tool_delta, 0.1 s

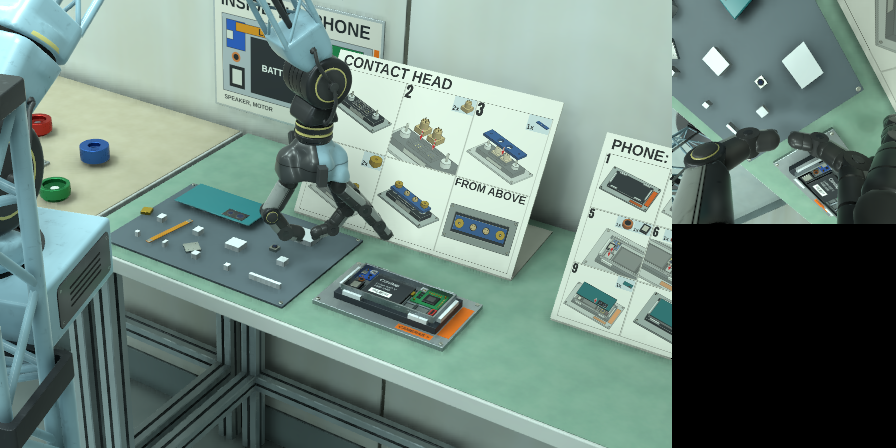R -17 921 1578, -3 100 -4, 96 4 29, 9, tips 0 -17 158, 30 124 157, 0 15 160, -30 124 157. Camera 975, 2 49 87, 100 -3 0

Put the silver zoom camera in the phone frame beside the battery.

R537476506498503521499t500499500i500500500m500499499r500500501
